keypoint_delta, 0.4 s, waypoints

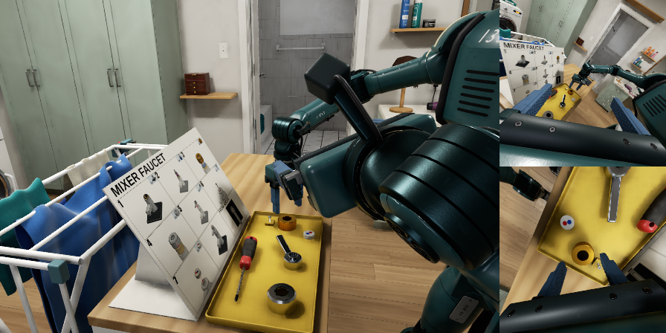R 88 436 840, 1 100 0, -85 1 -53, 63. L 87 126 375, -10 19 98, 93 -33 17, 110. Base. Camera 508, -1 36 93, 100 3 0

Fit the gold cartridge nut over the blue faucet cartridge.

R501550500498501501498500501 L500500500 B500500500
